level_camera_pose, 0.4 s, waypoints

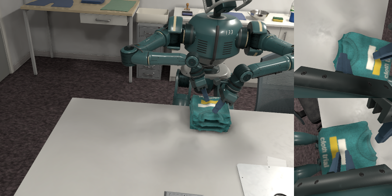R 312 726 1235, 41 90 -10, -6 -8 -99, 14. L 333 721 1121, -41 91 2, 7 1 100, 0. Base. Camera 1559, 2 51 86, 100 -3 0
R578681559541590490494492401014 L583680530459591502507501600000 B500500500

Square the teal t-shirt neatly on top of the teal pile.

R583683559544589488494490401014 L582685528457590502508501600000
